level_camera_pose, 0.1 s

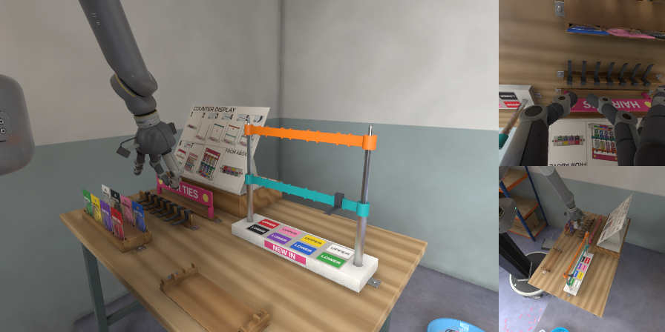R -230 238 762, 15 95 26, -75 -7 66, 15, tips 0 -20 176, 30 125 157, 0 18 178, -30 122 159. Base. Camera 375, 0 25 97, 100 1 0
R442559440515595526425493566015t500500500i500500500m500500500r500500500 B500500500

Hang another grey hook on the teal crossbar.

R432561449515595526425493566014i500499501m500499500r500503497
